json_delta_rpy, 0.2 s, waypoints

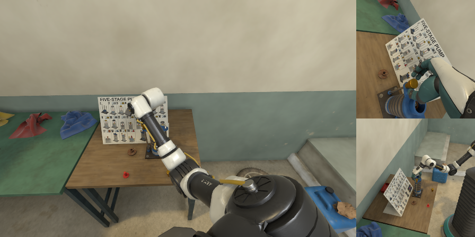R 591 -298 244, 2 0 -100, 100 1 2, 31, tips 15 24 124, 24 70 125, 7 70 125, -10 41 63, -22 39 58. Base. Head -42 41. Camera 56 -60 756, 57 -50 -65, -67 -75 0

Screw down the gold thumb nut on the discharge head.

{"arm": {"position": {"x": -0.2, "y": -0.1, "z": -0.5}, "rotation": {"roll": -0.2, "pitch": 0.4, "yaw": 30.3}, "thumb": {"thumb_x": 0.1, "thumb_y": 0.0, "thumb_z": 0.0}, "index": {"index_x": 0.0, "index_y": 0.1, "index_z": 0.0}, "middle": {"middle_x": 0.0, "middle_y": -0.1, "middle_z": 0.0}, "ring": {"ring_x": 0.0, "ring_y": 0.0, "ring_z": 2.0}, "little": {"little_x": 0.3, "little_y": 0.1, "little_z": 0.4}}, "base": {"forward": 0.0, "left": -0.2, "turn_left": 0.0}}
